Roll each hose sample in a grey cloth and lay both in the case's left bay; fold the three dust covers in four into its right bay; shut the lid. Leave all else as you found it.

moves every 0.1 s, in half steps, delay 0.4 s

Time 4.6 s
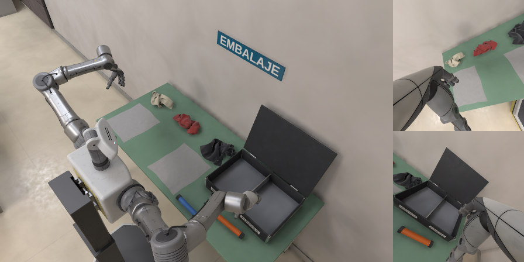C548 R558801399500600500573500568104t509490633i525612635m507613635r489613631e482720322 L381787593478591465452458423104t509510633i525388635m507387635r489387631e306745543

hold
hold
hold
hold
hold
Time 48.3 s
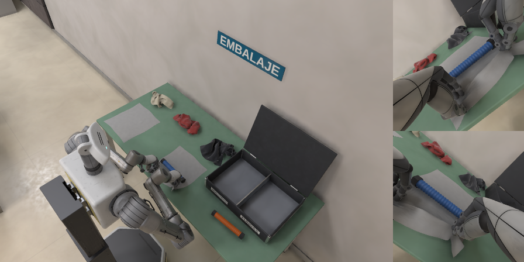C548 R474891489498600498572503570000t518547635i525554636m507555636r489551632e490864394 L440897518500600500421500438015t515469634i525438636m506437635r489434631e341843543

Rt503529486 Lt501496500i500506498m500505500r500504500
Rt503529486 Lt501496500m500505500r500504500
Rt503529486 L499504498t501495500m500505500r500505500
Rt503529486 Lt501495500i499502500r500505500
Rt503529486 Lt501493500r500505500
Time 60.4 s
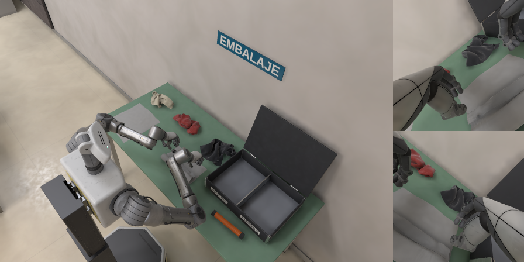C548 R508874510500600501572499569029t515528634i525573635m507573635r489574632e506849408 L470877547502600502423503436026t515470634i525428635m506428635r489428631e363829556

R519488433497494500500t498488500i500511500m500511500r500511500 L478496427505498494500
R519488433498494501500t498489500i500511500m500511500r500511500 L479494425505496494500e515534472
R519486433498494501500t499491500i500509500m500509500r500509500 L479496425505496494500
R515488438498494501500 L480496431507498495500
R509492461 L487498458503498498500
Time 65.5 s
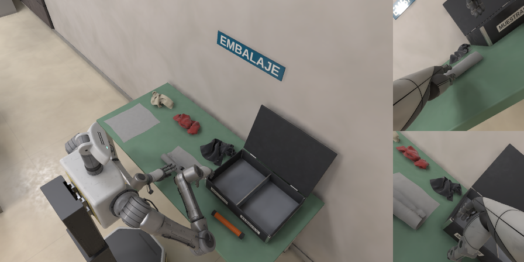C548 R518864478500600500567501574079t511503634i525598635m507599636r489599632e514845377 L458902499522595521432530434039t530395601i529345605m505334610r481344605e362859527

L498502501502498499500
L498504501
hold
hold
L497500500
hold
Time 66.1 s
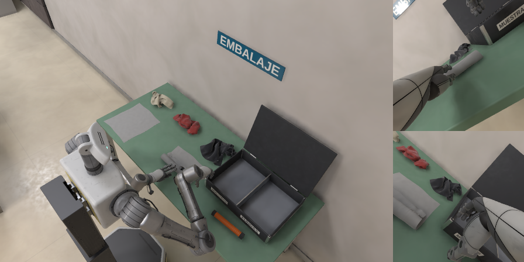C548 R518864478500600500567501574079t511503634i525598635m507599636r489599632e514845377 L458903499522595522432531433039t530395601i529345605m505334610r481344605e362860527

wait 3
L497502500
hold
L499502498
L499502498
L499502498
L497502500
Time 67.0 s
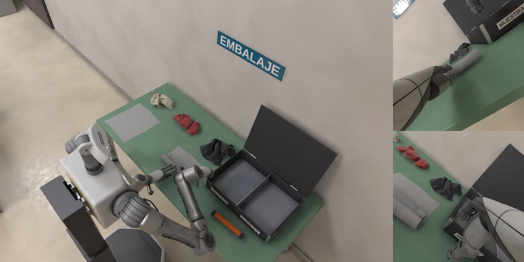C548 R518864478500600500567501574079t511503634i525598635m507599635r489599632e514845377 L458903499522595522432531433039t530395601i529345605m505334610r481344605e361860527

L497504500
L497504500
hold
L499500498
hold
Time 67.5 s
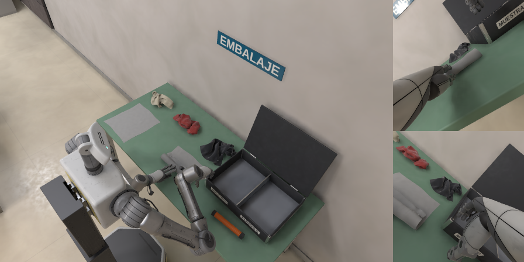C548 R518864478500600500567501574079t511503634i525598635m507599636r489599632e514845377 L458905499522595522432531433039t530395601i529345605m505334610r481344605e361860526

L497500500
hold
L499498498
L501492502
L503488505499500498500
L506490508
L510494510
L507496507
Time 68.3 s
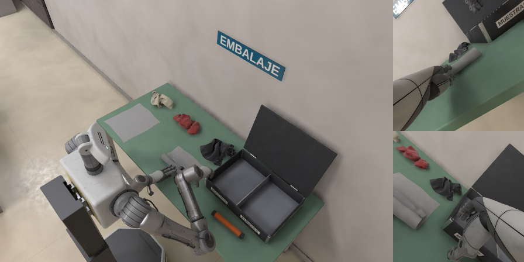C548 R518864478500600500567501574079t511503634i525598635m507599636r489599632e514845377 L458905499522595522432531433039t530395601i529345605m505334610r481344605e361860526

hold
hold
hold
L497500500
L497502500
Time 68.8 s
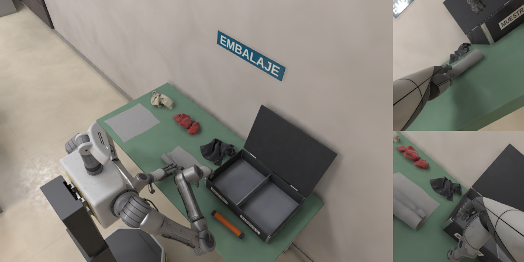C548 R518864478500600500567501574079t511503634i525598635m507599636r489599632e514845377 L460903501522595521432531433039t530395601i529345605m505334610r481344605e362859527

L497502500
L497502500
L499502498
L499502498
L497502500
L497502500
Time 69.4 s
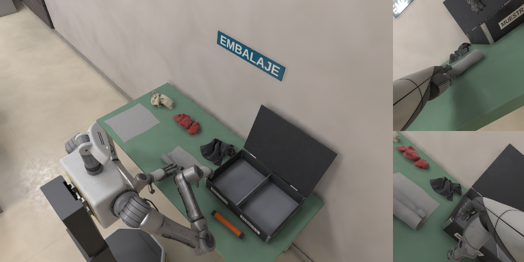C548 R518864478500600500567501574079t511503634i525598635m507599636r489599632e514845377 L460904501523595522432531433039t530395601i529345605m505334610r481344605e362860527

L497504500m500501501
L499504498
L499504498m500502502
Lm500503503
L497502500m500504504
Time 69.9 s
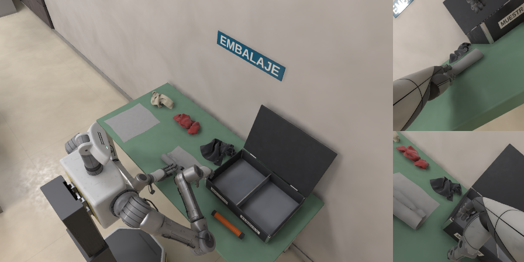C548 R518864478500600500567501574079t511503634i525598635m507599635r489599632e514845377 L460905501523595522432532433040t530395601i529345605m505333608r481344605e362860527

Lm500504505
Lm500505506
hold
Lm500506507
L501500502
L505502507497500502500m500506507
L510502510m500506507
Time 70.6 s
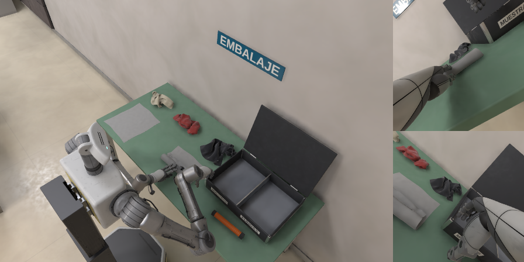C548 R518864478500600500567501574079t511503634i525598635m507599636r489599632e514845377 L460905501523595522433532433040t530395601i529345605m505332608r481344605e361860526

L511504512498500504500m500507508
L511504512
L511504512m500508509
L511506512
L509506513495500503500m500509509
L509506513m500509510
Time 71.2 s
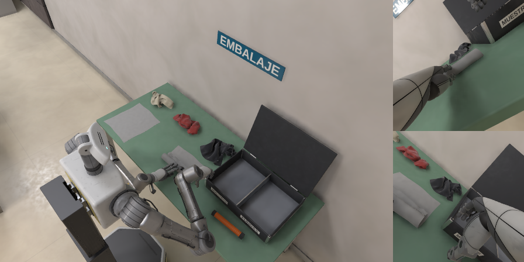C548 R518864478500600500567501574079t511503634i525598635m507599636r489599632e514845377 L462905503523595523433532434040t530395601i529345605m505332608r481344605e363859527

L509506513m500510511
L511508512
L511506512m500511512
L509506513m500512513
L510506515m500513513
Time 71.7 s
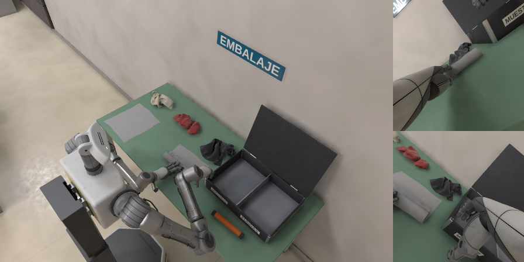C548 R518864478500600500567501574079t511503634i525598635m507599636r489599632e514845377 L465905506523595523433532434040t530395601i529345605m505332607r481344605e364859528

L510506515m500513513
L511508512m500513513
L511510512m500513513
L509508513
L509508513m501514514
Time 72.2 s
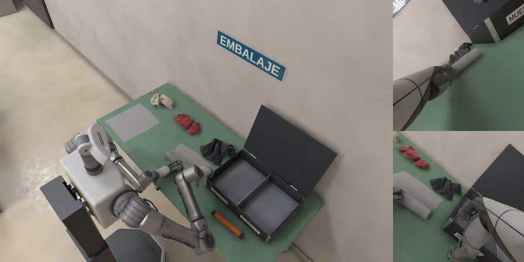C548 R518864478500600500567501574079t511503634i525598635m507599635r489599632e514845377 L469905509523594523433533434040t530395601i529345605m505333608r481344605e366858529

L510508515
L508508511
L503508508m501515515
hold
Lm500515515
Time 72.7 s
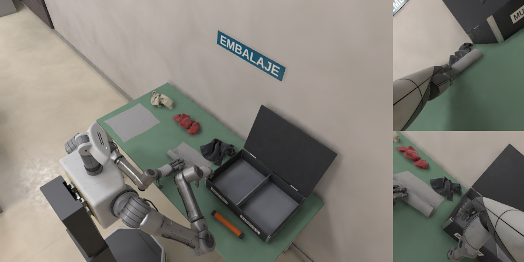C548 R518864478500600500567501574079t511503634i525598635m507599636r489599632e514845377 L472905512524594523433533434040t530395601i529345605m504333608r481344605e368857530

Lm500515515
Lm500515515
hold
hold
Lm500516515
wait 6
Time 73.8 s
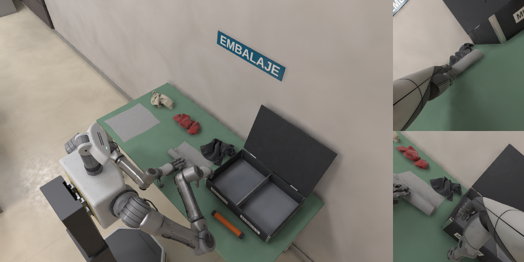C548 R518864478500600500567501574079t511503634i525598635m507599636r489599632e514845377 L473905513524594524433534434039t530395601i529345605m505334610r481344605e368857530

L500484503483500517500
L502460503472498527500e527476528
L502460503470498531500e535472529
L503470505470500531500m499510509r500500501e536474523
L505474504472500530500m499507506e535476522
L504478502472498527500m499506505e534478517
L501492502481500518500m500505504
L497508500m500503503
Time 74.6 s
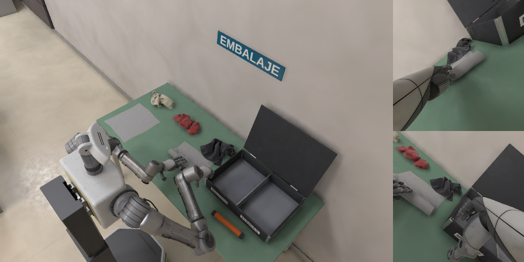C548 R518864478500600500567501574079t511503634i525598635m507599635r489599632e514845377 L473897513507599507430510430036t530395601i529345605m505340616r481343605e374853535

L496518501m501503503
L496518501m501503504
L497516500
Lm500506507
hold
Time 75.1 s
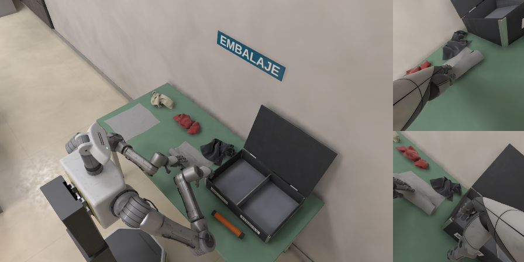C548 R518864478500600500567501574079t511503634i525598635m507599636r489599632e514845377 L473894513498600498429497429038t530395601i529345605m504336612r481343606e378850537

Lm501509509
Lm501509510
Lm501509510
L497506502m501510510
Lm501510511
L498506501m501510511
L498506501
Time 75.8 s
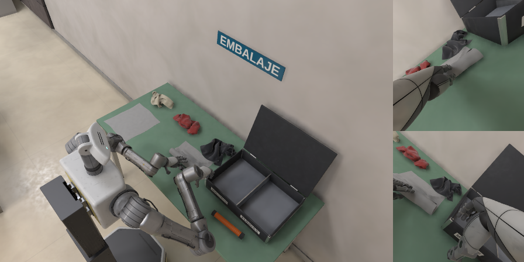C548 R518864478500600500567501574079t511503634i525598635m507599635r489599632e514845377 L474895513498600498429497429040t530395601i529345605m504332608r481343606e377851536

Lm501510511
L498506501m501510510
hold
hold
hold
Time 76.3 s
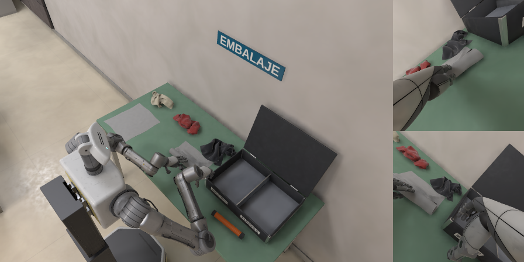C548 R518864478500600500567501574079t511503634i525598635m507599636r489599632e514845377 L474895513498600498429497429040t530395601i529345605m505334610r481343606e378850537

hold
L498508501
L502508506
L507510510
L507512510m501508508
L506512508
L506510508m500507507
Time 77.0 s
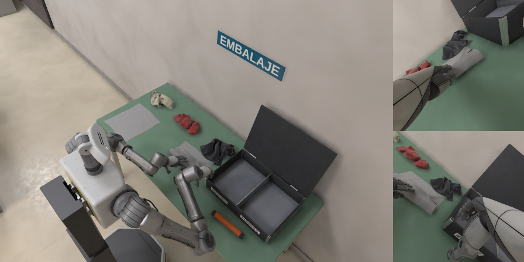C548 R518864478500600500567500574079t511503634i525598635m507599636r489599632e514845377 L474894514498600498429497429039t530395601i529345605m505335611r481343606e378850537

L506504508495498503500m500502502
L506504508m499500500
L506504508m500498498
L506504508500500500500m499494494
L507506507m500494494
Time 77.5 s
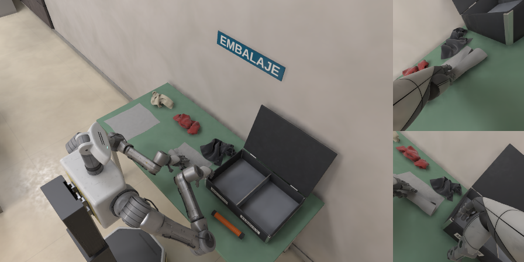C548 R518864478500600500567501574079t511503634i525598635m507599636r489599632e514845377 L477897516495600495430493429036t530395601i529345605m505341617r481343606e380850537

L507506507
L503504505m500498498
hold
hold
hold
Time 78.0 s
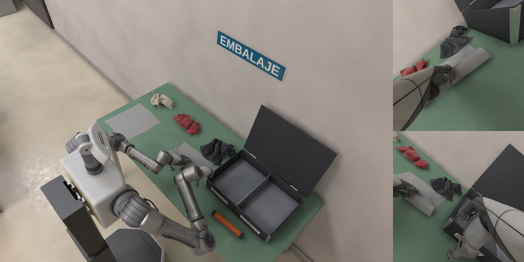C548 R518864478500600500567501574079t511503634i525598635m507599636r489599632e514845377 L479899519495600494430492429039t530395601i529345605m505335611r481343606e381849537

hold
L494498495
L487498489
L485498486
L485500486
L485500486
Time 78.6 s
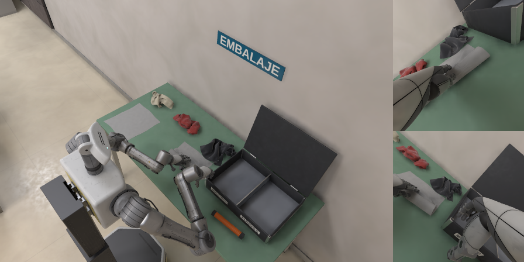C548 R518864478500600500567501574079t511503634i525598635m507599635r489599632e514845377 L479899519495600495430493429039t530395601i529345605m505334610r481343606e381849537

L485498486
L484500487
L484500487
L485500486
L486500488
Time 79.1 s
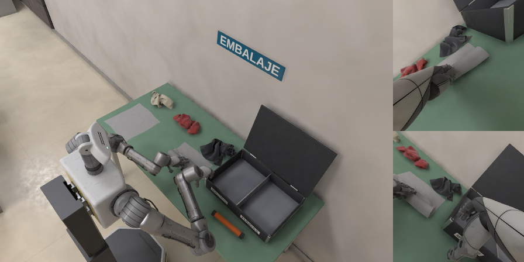C548 R518864478500600500567501574079t511503634i525598635m507599636r489599632e514845377 L475899515495600495430493429040t530395601i529345604m505334610r481343606e378851536

L486500488
L485500486e497500502
L485500486
L484498487
L484498487i500501501
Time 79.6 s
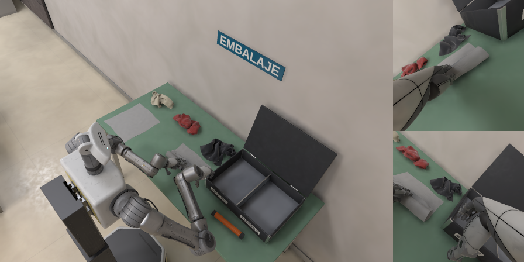C548 R518864478500600500567501574079t511503634i525598635m507599636r489599632e514845377 L472899512495600495430493429040t530395601i529345604m505334610r481343605e376853534

L485500486
L486500488
L485500486
L484500487
L486498488
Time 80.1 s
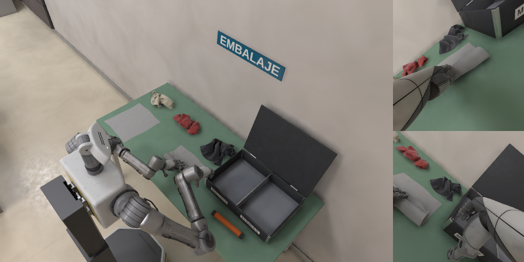C548 R518864478500600500567501574079t511503634i525598635m507599636r489599632e514845377 L468899508495600495430493429039t530395601i529345605m505334610r481343605e374854534

L490498493
L496500498
hold
hold
L495488496505502494500i500500499
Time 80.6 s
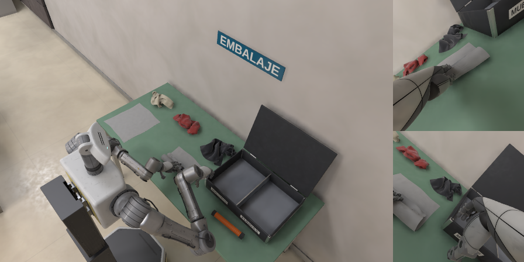C548 R518864478500600500567501574079t511503634i525598635m507599636r489599632e514845377 L465899505495600495430493429039t530395601i529345605m505334610r481343605e372855532

L491482494514502488500
L487492492517502483500i500499500
L487508492519502479500e475506496
L487516492521504478500
L486518490521504478500
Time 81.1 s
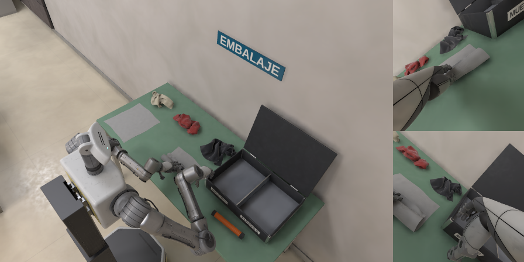C548 R518864478500600500567501574079t511503634i525598635m507599636r489599632e514845377 L464897505499600499429499429039t530395601i529346604m505334610r481343606e370855532

L486518490521502478500
L489516491518502480500
L493510493511502487500
hold
hold
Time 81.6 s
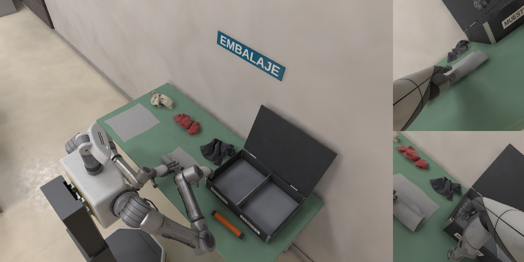C548 R518864478500600500567501574079t511503634i525598635m507599636r489599632e514845377 L462901503520596519430527434039t530395601i529345605m505334610r481343606e363858529

hold
L495504496
L491508494500502500500
L492510496
L494508499e502496503
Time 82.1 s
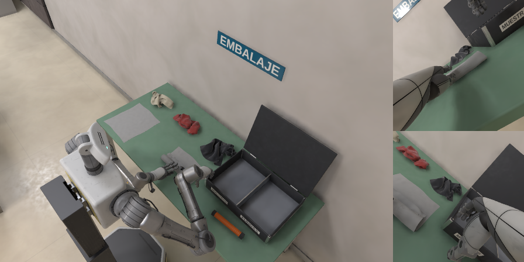C548 R518864478500600500567501574079t511503634i525598635m507599636r489599632e514845377 L461902503525594523431534436039t530395601i529345605m505334610r481343606e361859528

L496506498
L499504498
L499502498
hold
hold
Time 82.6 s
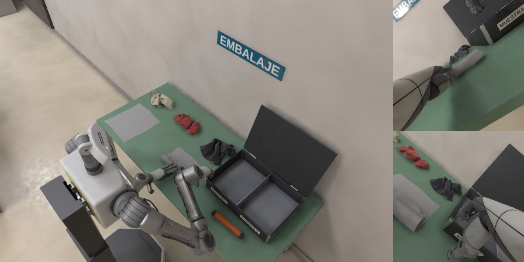C548 R518864478500600500567501574079t511503634i525598635m507599636r489599632e514845377 L460904502525594523431534436039t530395601i529345605m505334610r481343606e360859528

hold
L499502498
hold
L497502500
L497502500m500501501
hold
Lm500502502
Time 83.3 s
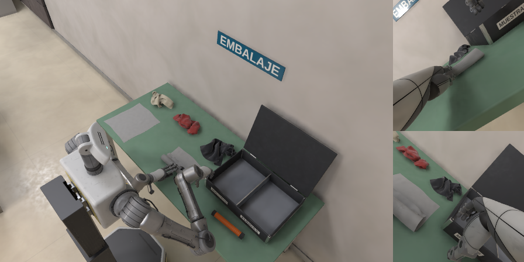C548 R518864478500600500567501574079t511503634i525598635m507599635r489599632e514845377 L460905502525594523431534436040t530395601i529345605m505333609r481343606e360859527

Lm500503502
Lm500503503
hold
hold
L500502500
L502502503m500503504
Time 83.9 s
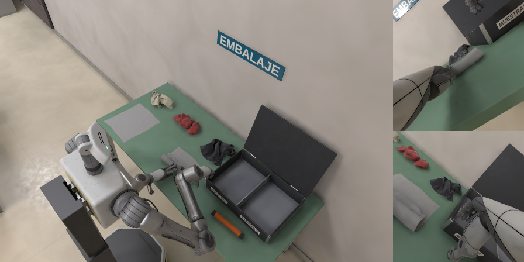C548 R518864478500600500567501574079t511503634i525598635m507599636r489599632e514845377 L460905502525594523431534436040t530395601i529345605m505334609r481343606e360859527

L505500507
L506502508
L506504505m500504504
L506502505i500500499
L507502507
L507504507i500500499m501503504r500502501
L506504508i500500499
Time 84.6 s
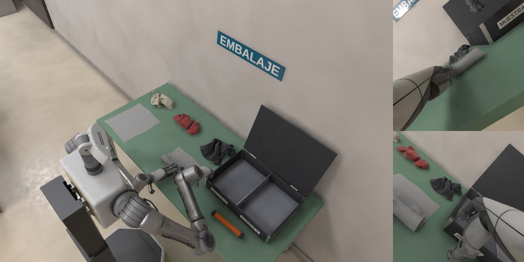C548 R518864478500600500567501574079t511503634i525598635m507599636r489599632e514845377 L461906503526594524431535437040t530395601i529345605m505334609r481343605e361859527

L506502508i500501499
L505504507i500501498r499501501
hold
Li500499496m500502502
hold
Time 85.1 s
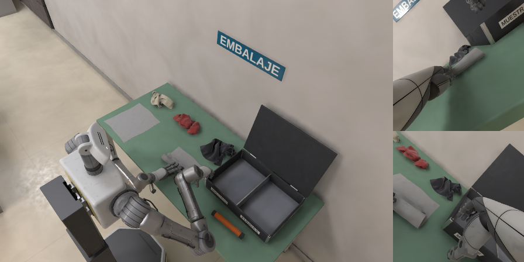C548 R518864478500600500567501574079t511503634i525598635m507599636r489599632e514845377 L463906505526593524431536437039t530395601i529345605m505335611r481344605e362859528

Li500500499
L499500498i500501503r500502502
Lr500502503
L500500500i500501503
L503502505m501503503
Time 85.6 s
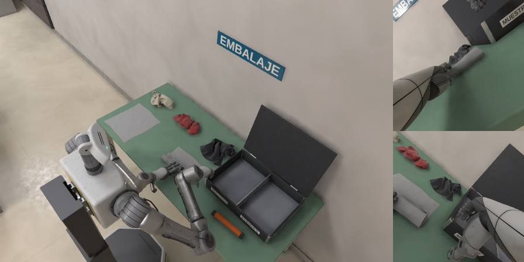C548 R518864478500600500567501574079t511503634i525598635m507599636r489599632e514845377 L464906506526594524431535437040t530395601i529344601m505334610r481343604e362859528

L507504507i500502503
L507502507
L506502505
L506504505i500502503m500500501r501502502
L507504507m501500500
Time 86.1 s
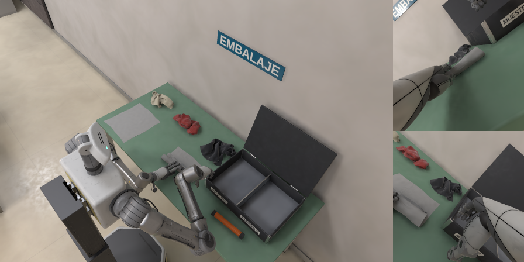C548 R518864478500600500567501574079t511503634i525598635m507599636r489599632e514845377 L465906507526594524431535437039t530395601i529344603m505336611r480343605e363859528

L507504507i500503504
L507504507m500501500
L507504507i500503504
L507502507i500505505m500499500
L507502507m500499499
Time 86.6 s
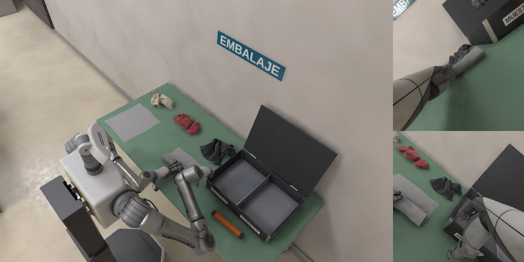C548 R518864478500600500567501574079t511503634i525598635m507599636r489599632e514845377 L467907508526594524431535437040t530395601i529343603m505336611r481344605e364858529

L507504507
L506504505i500504504
L506504505m500501500r500499499
L507504507
L505504504m500505504
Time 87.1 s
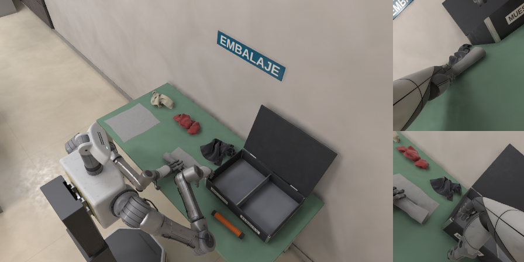C548 R518864478500600500567501574079t511503634i525598635m507599636r489599632e514845377 L470907511526593524431536436040t530395601i529345604m505333609r481345607e365858529

L503502500i500501501m500501499r500499499
Li500500501m500501498
Li500499500m501498495
Li500499500
Li500501501m500498498
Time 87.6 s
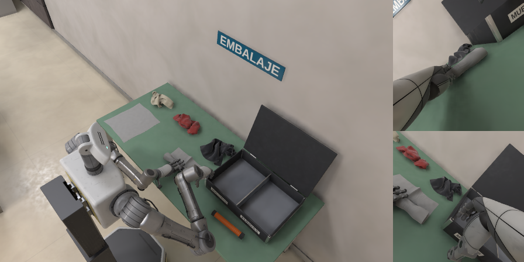C548 R518864478500600500567501574079t511503634i525598635m507599636r489599632e514845377 L471907512526594524431535437037t530395601i529348607m504336613r481344606e366857530

hold
Li500501501m500500502
Li501500500
L500498500500500500500i501500499
L496488498498496501500i501500499
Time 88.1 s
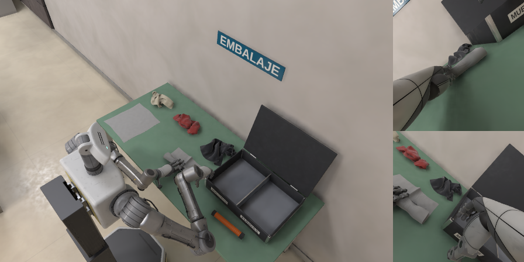C548 R518864478500600500567501574079t511503634i525598635m507599636r489599632e514845377 L471907512526594524431535437040t530396601i529344604m505334609r481343605e366857530

L494476495495488503500i501500498
L487476489i500499498
L478484483500496503500
L473492482
L472494481e486502498
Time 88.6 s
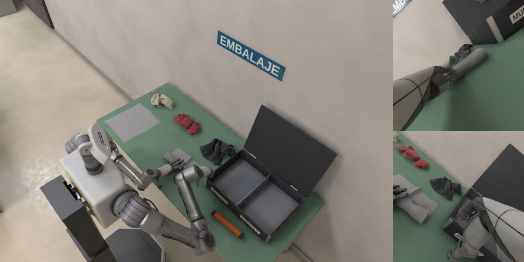C548 R518864478500600499567501574079t511503634i525598635m507599635r489599632e514845377 L471904512524594523434534433039t530396601i529347607m505334610r481343605e366858529

L479500488e491500501
L490506493e497500500
L496510498
L497510500
L496508498
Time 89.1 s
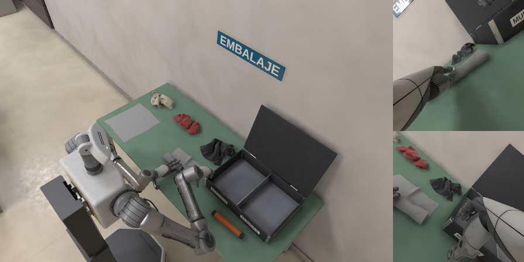C548 R518864478500600500567501574079t511503634i525598635m507599636r489599632e514845377 L465902508523594524434533432038t530396601i529348608m505334610r481343605e363859527

L498502497
Li500497496
Li500497495m500501501
Li500496494
L498500501i500496494
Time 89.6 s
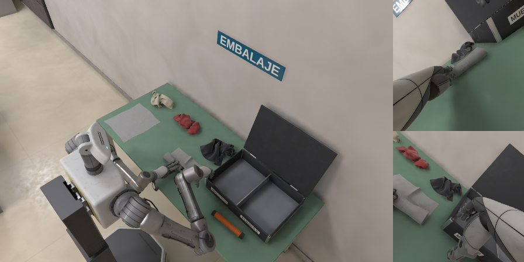C548 R518864478500600500567501574079t511503634i525598635m507599636r489599632e514845377 L464905507523594524435533432039t530396601i529347607m505334609r481343605e363860527

L498502501i501497496
L499504498i500499498
hold
L501504502500500500500i500498497m500502502
L505504507i501498497
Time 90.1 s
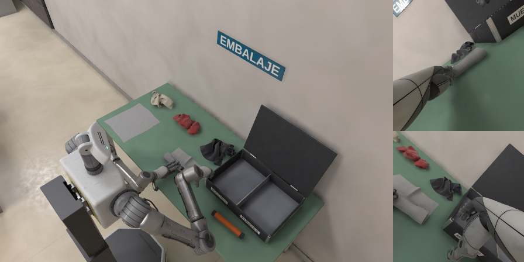C548 R518864478500600500567501574079t511503634i525598635m507599636r489599632e514845377 L464905507523594524434533432040t530396601i529345605m505334609r481343605e363860527

L506504508m500503503
L507504510i501498496
L507504510i501498496
L507504510i501498495m500503504
L507504510i501497494
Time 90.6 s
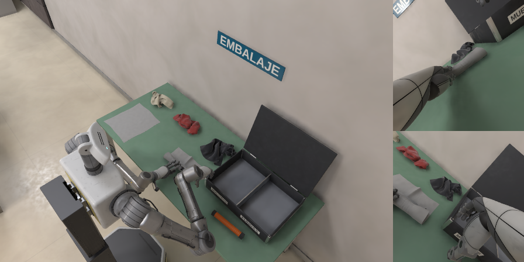C548 R518864478500600500567501574079t511503634i525598635m507599636r489599632e514845377 L466905508524594525435534432040t530396601i529345605m504333608r481343605e363860526

L507504510i501496492
L507504510i501496491
L507502510i501496491r499502502
L506502508i500499498m501502502
L507502507i499504507
